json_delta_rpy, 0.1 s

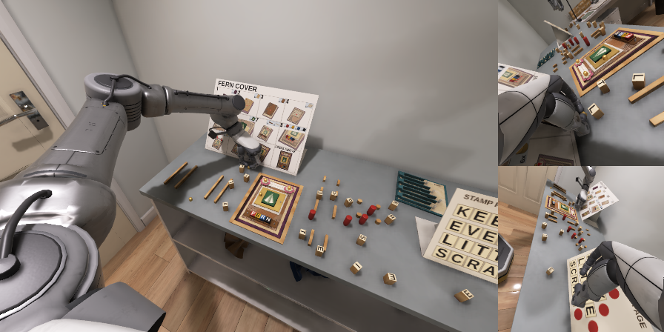R 499 -419 153, 0 0 -100, 50 87 0, 9, tips 17 33 122, 18 69 124, 7 47 80, -11 43 71. L 670 295 10, 0 -1 -100, 0 100 -1, 0, tips 18 -41 123, 19 -61 124, 7 -47 76, -11 -44 68. Base. Head 26 41. Camera 131 35 541, 67 32 -66, 43 -90 0

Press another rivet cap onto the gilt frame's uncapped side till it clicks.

{"left": {"position": {"x": 0.0, "y": 0.0, "z": 2.0}}}
